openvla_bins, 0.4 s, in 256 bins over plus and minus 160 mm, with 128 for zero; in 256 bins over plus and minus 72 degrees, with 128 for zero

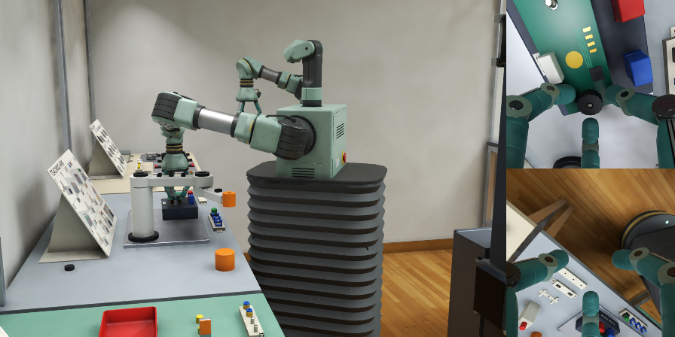R -27 -202 2336, 0 98 17, 43 15 -89, 49, tips 0 -33 147, 28 16 146, -28 16 147. L -274 92 1917, 1 98 17, 92 -8 38, 35, tips 0 25 147, 22 -13 147, -22 -13 146. Base. Camera 522, -1 -98 -18

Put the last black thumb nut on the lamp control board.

128 128 128 128 128 128 88 128 128 128 128 128 128 128 128 128 127 101 121 128 128 128 70 128 130 128 130 127 128 127 127 128 128 128 128
